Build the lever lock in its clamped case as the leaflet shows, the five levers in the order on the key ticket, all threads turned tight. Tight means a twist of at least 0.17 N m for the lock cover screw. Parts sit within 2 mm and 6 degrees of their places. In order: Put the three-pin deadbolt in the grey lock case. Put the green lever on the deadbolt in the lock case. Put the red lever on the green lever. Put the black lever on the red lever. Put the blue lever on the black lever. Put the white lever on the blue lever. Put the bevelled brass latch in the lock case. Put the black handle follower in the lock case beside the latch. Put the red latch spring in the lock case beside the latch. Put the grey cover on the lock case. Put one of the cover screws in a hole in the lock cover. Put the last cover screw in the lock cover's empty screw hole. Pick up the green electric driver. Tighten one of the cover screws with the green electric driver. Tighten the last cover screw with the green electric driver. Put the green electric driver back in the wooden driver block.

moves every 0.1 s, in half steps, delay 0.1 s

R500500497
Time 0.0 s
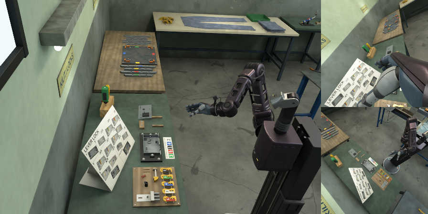C536 R551707538407534484492524597081t513490603i518589604m503590605r489590602l476588586e631662568

R500496497
R500488497e500488500
R503476497e500476500
R503464497e499462499
R501454496e500456500
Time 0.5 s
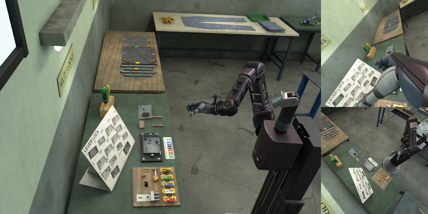C536 R551705538407534484492525597081t513490603i518589604m503590605r489590602l476588586e631660568

R500444497e501452501
R500442497e504452501
R501446499e501452501
R503450497e501452501
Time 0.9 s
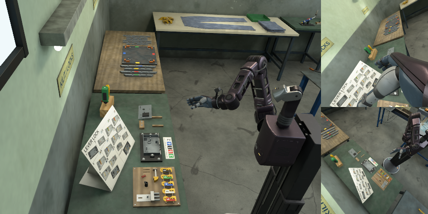C536 R551695538407534484492525597081t513490603i518589604m503590605r489590602l476588586e632652569

R501454496e500452500
R500454497e500454500
R500456497e499454499
R500452497e500452500
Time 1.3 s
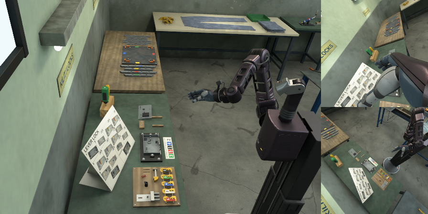C536 R551686538407534484492525597081t513490603i518589604m503590605r489590602l476588586e632643569

R501452499e500452500
R501452499e500452500
R503454497e500452500
R501454496e499452499
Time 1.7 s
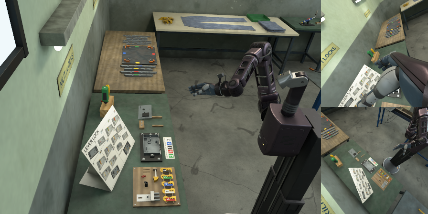C536 R551677538407534484492525597081t513490603i518589604m503590605r489590602l476588586e632634569

R501452496e500452500
R500452497e500452500
R500450497e500452500
R500450497e500452500
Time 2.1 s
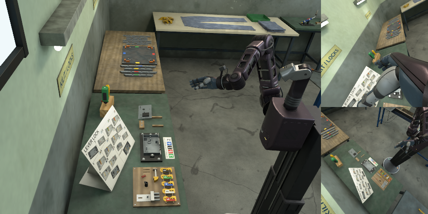C536 R551668538407534484492525597081t513490603i518589604m503590605r489590602l476588586e632624569

R501452496e500452500
R501456496e499452499
R501462496e497452497
R500474497e494464497
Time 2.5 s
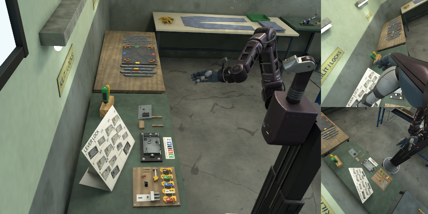C536 R551659538407534484492525597081t513490603i518589604m503590605r489590602l476588586e632615569

R500486497e497480500
hold
hold
hold
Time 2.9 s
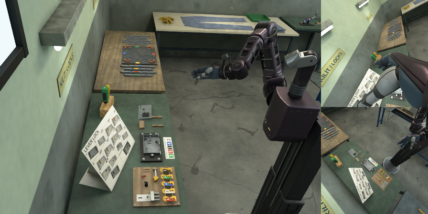C536 R551656538408534484492525597081t513490603i518589604m503590605r489590602l476588586e631610568

hold
B501500501
B507499505
B517497511
B529495519
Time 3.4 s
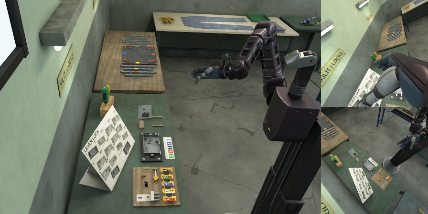C536 R551656537407534483492525597081t513490603i518589604m503590605r489590602l476588586e630611568

B539494525
B548493531
B555492536
B560491540
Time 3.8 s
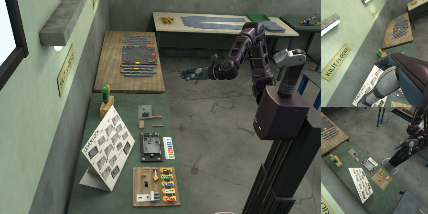C536 R535656532409534477485525596081t513490603i518589604m503590605r489590602l476588586e612611568

B563491543
B565491544
B566491544
B566490543
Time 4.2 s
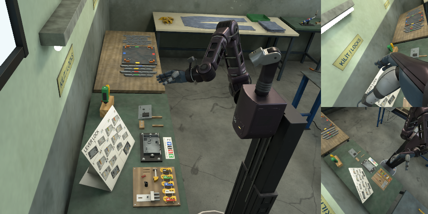C536 R509656519412534467474525593081t513490603i518589604m503590605r489590602l476588586e581611564

B562491540
B556492537
B549493533
B541493528
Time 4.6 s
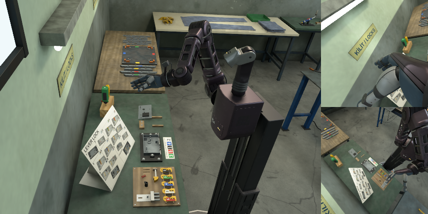C536 R482656503417535457464525590081t513490603i518589604m503590605r489590602l476588586e551611556

B532495521
B521497514
B511498507
hold
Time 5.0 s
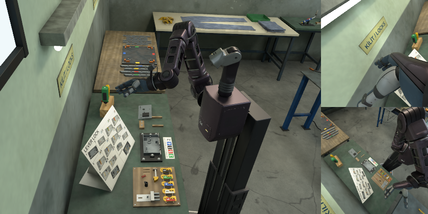C536 R470656493420534451458525587081t513490603i518589604m503590605r489590602l476588586e535610551

hold
hold
hold
hold
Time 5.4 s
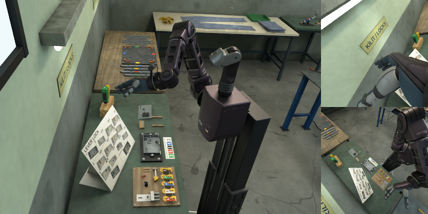C536 R471655493420534451457525587081t513490603i518589604m503590605r489590602l476588586e534610551

hold
hold
hold
hold
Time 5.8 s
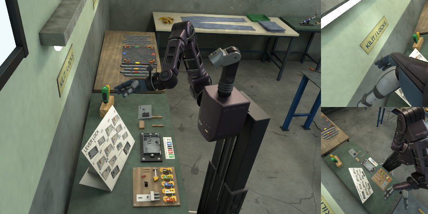C536 R470656493420534451457525587081t513490603i518589604m503590605r489590602l476588586e533611551

R503502497
R503510494500498494500
R505526488499496489500
R508542483497494479500
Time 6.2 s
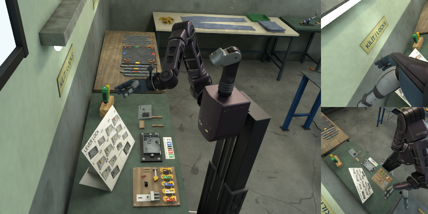C536 R470656493420535451457525587081t513490603i518589604m503590605r489590602l476588586e533611550

R513560477496492472500
R520576472495488463500
R529590467493486456500
R539600465492484449500
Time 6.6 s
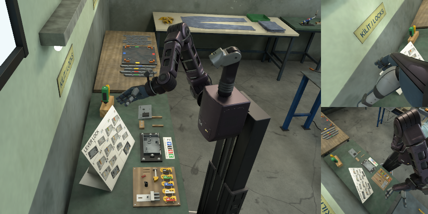C536 R473669488432549445458536583081t513490603i518589604m503590605r489590602l476588586e525615550

R552606460487484443500
R567608458485482436500
R583606456481480429500
R595600454478482423500
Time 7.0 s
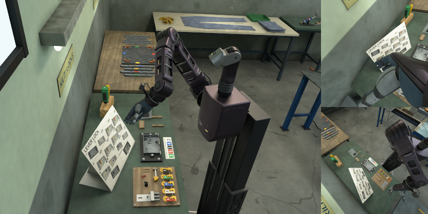C536 R482687482456563436466555576081t513490603i518589604m503590605r489590602l476588586e516621551

R607586453474484418500
R615570453470486414500
R617550454466490413500
R612530456461496409500
